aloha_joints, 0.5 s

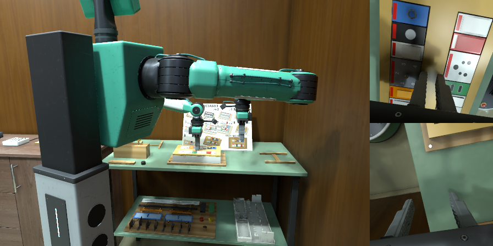R joints 81 54 -89 102 84 -85 -63, 582 -307 158, -1 0 -100, 94 35 -1, 56. L joints 78 6 -100 76 81 -77 3, 590 -69 67, 0 0 -100, -94 -34 0, 14. Torso joints 666. Base. Camera -573 -627 459, 86 47 -20, 47 -88 -2
[1.369, 0.097, -1.738, 1.332, 1.411, -1.346, 0.044, 0.13, 1.412, 0.950, -1.561, 1.773, 1.460, -1.476, -1.099, 0.51, 0.666, 0.000, 0.000, 0.000]

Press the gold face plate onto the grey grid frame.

[1.360, 0.090, -1.744, 1.313, 1.410, -1.339, 0.034, 0.13, 1.410, 0.946, -1.562, 1.763, 1.461, -1.473, -1.105, 0.51, 0.667, 0.000, 0.000, 0.000]
